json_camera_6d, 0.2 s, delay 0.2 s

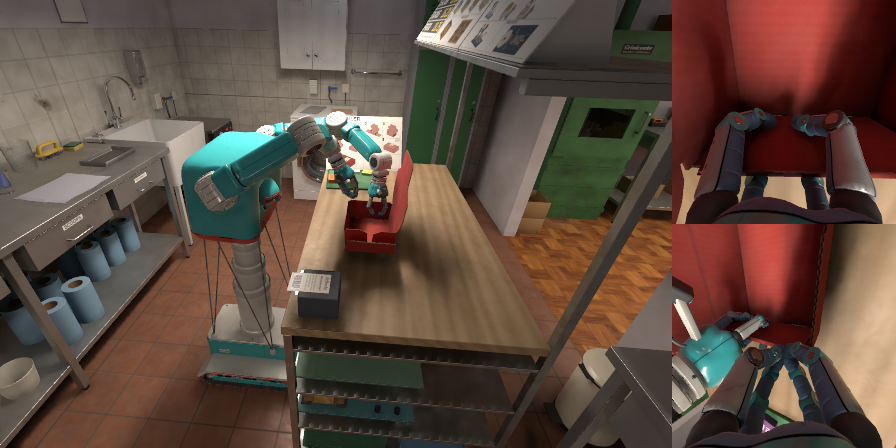R 73 -119 1312, 45 82 34, -54 -5 84, 0, tips 0 -7 124, 7 0 124, 0 6 124, -7 0 124. L 168 -49 1350, -3 92 40, -76 24 -60, 11, tips 0 19 120, 20 0 120, 0 -5 121, -6 0 120. Base. Camera 688, 3 -85 -52
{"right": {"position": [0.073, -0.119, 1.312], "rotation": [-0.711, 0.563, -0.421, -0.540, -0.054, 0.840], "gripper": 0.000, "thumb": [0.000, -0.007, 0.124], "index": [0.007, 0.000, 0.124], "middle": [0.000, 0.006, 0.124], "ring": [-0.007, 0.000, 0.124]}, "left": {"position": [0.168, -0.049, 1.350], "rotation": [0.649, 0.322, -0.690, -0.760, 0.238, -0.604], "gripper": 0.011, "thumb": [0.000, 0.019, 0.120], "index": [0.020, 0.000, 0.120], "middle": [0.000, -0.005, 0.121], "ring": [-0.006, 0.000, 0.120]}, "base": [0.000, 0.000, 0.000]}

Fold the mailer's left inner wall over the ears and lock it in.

{"right": {"position": [0.074, -0.113, 1.314], "rotation": [-0.710, 0.566, -0.419, -0.540, -0.055, 0.840], "gripper": 0.000, "thumb": [0.000, -0.001, 0.121], "index": [-0.001, 0.000, 0.120], "middle": [0.000, -0.001, 0.120], "ring": [0.001, 0.000, 0.120]}, "left": {"position": [0.168, -0.047, 1.351], "rotation": [0.650, 0.320, -0.689, -0.759, 0.236, -0.607], "gripper": 0.000, "thumb": [0.000, 0.006, 0.113], "index": [-0.004, 0.000, 0.105], "middle": [0.000, 0.025, 0.094], "ring": [0.022, 0.000, 0.096]}, "base": [0.000, 0.000, 0.000]}
